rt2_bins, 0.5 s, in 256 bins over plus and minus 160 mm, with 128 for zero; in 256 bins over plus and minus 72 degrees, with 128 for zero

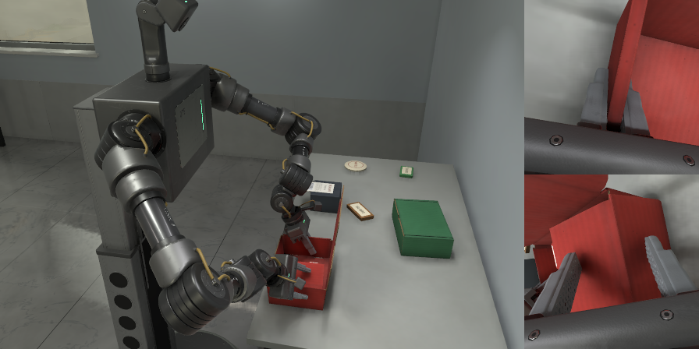R 463 -111 85, 51 58 -63, -1 -73 -68, 62. L 461 118 33, 48 0 -88, 0 -100 0, 9. Base. Camera 566 -1096 935, -19 87 -46, 98 21 -2

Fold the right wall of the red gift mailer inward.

0 127 130 105 85 130 128 172 128 128 128 128 128 128 255 128 128 128
